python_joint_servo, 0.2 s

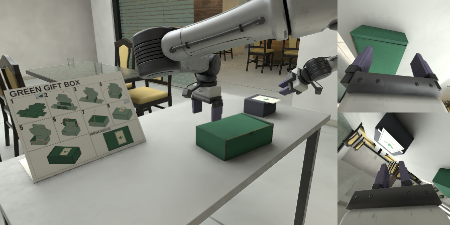R joints 60 56 -92 111 8 -48 26, 557 -265 150, 78 10 -61, -57 49 -65, 26. L joints 70 40 -91 99 72 -78 -24, 506 185 138, 0 0 -100, 100 8 0, 94. Torso joints 413. Base. Camera -226 707 458, 84 -43 -33, -46 -89 -3
right.servo_j([1.049, 0.984, -1.610, 1.932, 0.141, -0.846, 0.458])
right.gripper.move(0.026)
left.servo_j([1.218, 0.696, -1.592, 1.736, 1.258, -1.370, -0.413])
left.gripper.move(0.094)
torso.move(0.413)
base.move(0.000, 0.000, 0.000)

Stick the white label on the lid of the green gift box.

right.servo_j([0.969, 1.042, -1.606, 1.929, -0.202, -0.781, 0.479])
left.servo_j([1.217, 0.695, -1.593, 1.737, 1.255, -1.370, -0.411])
